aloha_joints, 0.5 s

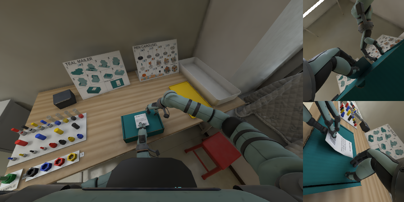R joints 46 30 -56 90 78 -63 2, 440 -4 89, 1 1 -100, 32 95 1, 26, tips 13 20 104, 18 59 105, 4 58 105. L joints 2 15 -65 99 -67 -89 123, 349 52 106, 86 12 -50, -49 -7 -87, 0, tips 13 -34 104, 18 -42 105, 3 -41 103. Torso joints 340. Base. Head 0 49. Camera 88 -1 665, 62 0 -78, 0 -100 0
[0.028, 0.266, -1.140, 1.736, -1.164, -1.560, 2.150, 0.00, 0.013, -0.034, 0.104, 0.018, -0.042, 0.105, 0.003, -0.041, 0.103, 0.802, 0.516, -0.985, 1.577, 1.367, -1.093, 0.030, 0.32, 0.013, 0.020, 0.104, 0.018, 0.059, 0.105, 0.004, 0.058, 0.105, 0.340, 0.000, 0.000, 0.000, 0.001, 0.860]

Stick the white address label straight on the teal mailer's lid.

[0.027, 0.267, -1.140, 1.739, -1.164, -1.560, 2.150, 0.00, 0.014, -0.047, 0.098, 0.017, -0.032, 0.101, 0.004, -0.036, 0.100, 0.840, 0.474, -1.003, 1.582, 1.345, -1.130, 0.112, 0.36, 0.012, 0.020, 0.104, 0.018, 0.060, 0.106, 0.003, 0.063, 0.107, 0.340, 0.000, 0.000, 0.000, 0.001, 0.860]
